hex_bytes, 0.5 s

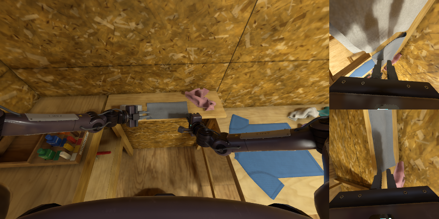R 136 605 424, -16 49 86, 0 -87 49, 12. L -101 598 435, 73 49 47, 0 -69 72, 14. Base. Head 0 52. Camera 1635, 0 79 62, 100 0 0

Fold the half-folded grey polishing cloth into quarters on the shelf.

7757957188249F268291079283E61F800800800BAB800800800800800
